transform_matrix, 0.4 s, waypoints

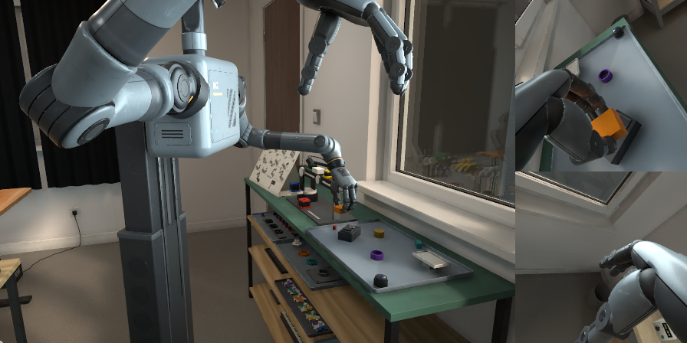R 456 -441 523, 0 0 -100, 98 -18 0, 96, tips 17 -13 122, 29 106 123, 6 107 125, -18 107 121. L 430 335 116, -1 0 -100, -65 76 0, 29, tips 17 -24 123, 26 -69 124, 6 -69 124, -13 -40 59. Base. Camera 465 -928 515, -25 94 -21, 97 26 -2
right matrix: 0.179 0.984 0.004 0.456 0.984 -0.179 0.003 -0.441 0.004 0.003 -1.000 0.523; gripper: 0.096; thumb: 0.017 -0.013 0.122; index: 0.029 0.106 0.123; middle: 0.006 0.107 0.125; ring: -0.018 0.107 0.121
left matrix: -0.758 -0.653 -0.006 0.430 -0.653 0.758 -0.002 0.335 0.006 0.002 -1.000 0.116; gripper: 0.029; thumb: 0.017 -0.024 0.123; index: 0.026 -0.069 0.124; middle: 0.006 -0.069 0.124; ring: -0.013 -0.040 0.059
base: 0.000 0.000 0.000

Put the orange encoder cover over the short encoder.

left matrix: -0.380 -0.925 -0.006 0.464 -0.925 0.380 0.000 0.390 0.002 0.006 -1.000 0.184; gripper: 0.014; thumb: 0.021 -0.057 0.111; index: 0.025 -0.052 0.119; middle: 0.006 -0.052 0.118; ring: -0.013 -0.042 0.057
